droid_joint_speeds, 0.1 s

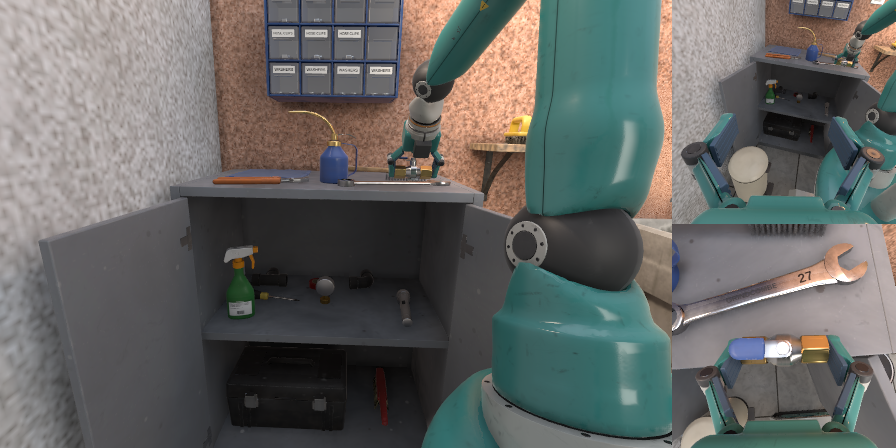R joints 73 -14 119 134 -23 54, 124 -663 942, -3 -65 -76, -100 4 0, 85. L joints 10 -7 135 70 72 55, 343 73 1055, 19 -98 -11, -98 -20 6, 96. Torso joints 400. Camera 278 112 1018, 3 -97 -26, -100 -4 2

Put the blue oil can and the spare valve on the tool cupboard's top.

[0.27, 0.32, -0.17, 0.41, 0.33, -0.60, 0.25, 0.00, 0.00, 0.00, 0.00, 0.00, 0.00, 0.00, 0.000]
